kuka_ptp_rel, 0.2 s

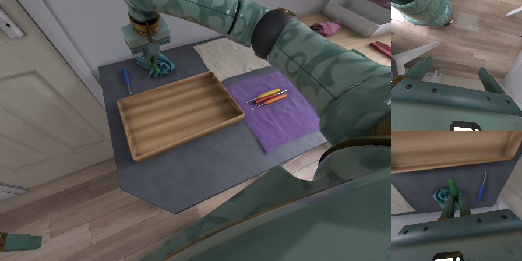R joints 94 27 -68 85 104 -116 89, 648 -148 106, 27 1 -96, -2 100 1, 12. L joints 83 80 -71 144 127 -114 91, 335 300 64, -7 0 -100, 17 99 -1, 110. Torso joints 191. Base. Head -31 59. Camera 193 -35 426, 43 -27 -86, -52 -85 0

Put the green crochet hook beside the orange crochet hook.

R: PTP_REL {A1 -1.91, A2 7.62, A3 1.76, A4 9.52, A5 2.54, A6 -0.01, A7 -5.26}
R: GRIP(7.2)
L: PTP_REL {A1 0.02, A2 -0.05, A3 -0.01, A4 0.01, A5 0.03, A6 -0.04, A7 0.08}
